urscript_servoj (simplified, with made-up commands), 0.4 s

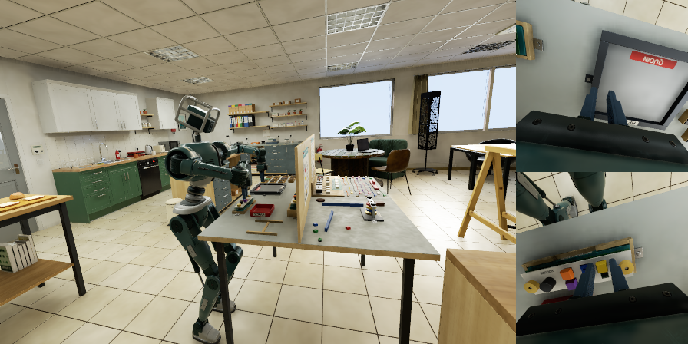R joints 75 -10 -93 101 -104 92 110, 252 131 57, 0 0 -100, -2 100 0, 27. L joints 71 95 -75 130 -92 86 37, 301 380 113, 0 0 -100, -2 100 0, 19. Torso joints 412. Base. Camera 815 -1221 492, -32 93 -19, 95 31 -7
right: servoj([1.3094, -0.1730, -1.6262, 1.7609, -1.8235, 1.6083, 1.9174])
right: rq_move(192)
left: servoj([1.2387, 1.6509, -1.3160, 2.2761, -1.6031, 1.4930, 0.6539])
left: rq_move(211)
set_torso([0.412])
set_base([0.000, 0.000, 0.0000])

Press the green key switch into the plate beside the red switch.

right: servoj([1.3190, -0.1742, -1.6136, 1.7651, -1.8114, 1.6185, 1.9197])
right: rq_move(178)
left: servoj([1.2378, 1.6513, -1.3168, 2.2764, -1.6039, 1.4918, 0.6540])
